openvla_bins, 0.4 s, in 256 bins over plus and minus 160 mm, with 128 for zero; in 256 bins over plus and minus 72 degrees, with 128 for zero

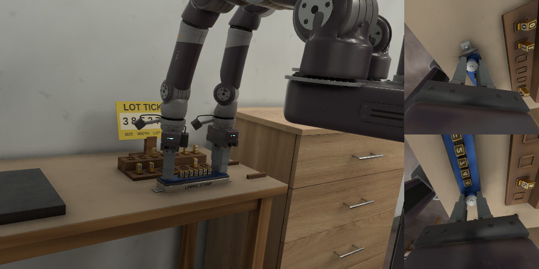R 52 98 1099, -8 97 21, -56 -22 80, 25. L -93 105 998, -10 97 21, -3 -21 98, 25. Base. Camera 1147, 10 -97 -21

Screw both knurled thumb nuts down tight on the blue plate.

129 128 128 124 170 138 109 128 128 128 123 170 137 109 128 128 128
